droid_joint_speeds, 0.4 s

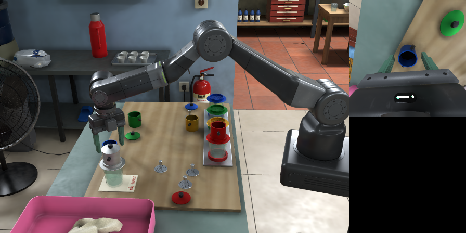R joints -24 66 39 0 74 63, 736 225 54, 0 0 -100, -64 -77 0, 75. Torso joints 485. Base. Camera 151 1195 748, 30 -83 -47, -95 -33 -2

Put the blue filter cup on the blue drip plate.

[0.00, 0.01, 0.00, 0.00, -0.01, 0.00, 0.69, 0.000, 0.000, 0.000, 0.000]
